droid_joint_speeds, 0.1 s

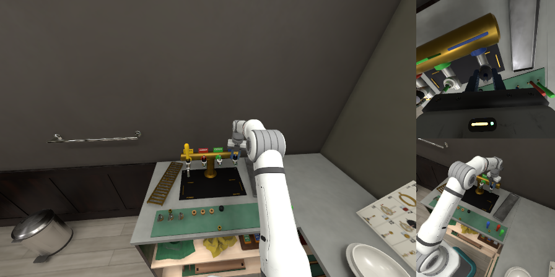R joints -7 48 66 0 66 10, 733 79 225, 0 0 -100, -6 -100 0, 29. Torso joints 552. Base. Camera 13 162 806, 84 11 -53, 13 -99 0

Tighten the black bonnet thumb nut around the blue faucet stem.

[0.01, 0.00, 0.00, 0.04, 0.00, 2.04, 1.00, 0.000, 0.000, 0.000, 0.00]
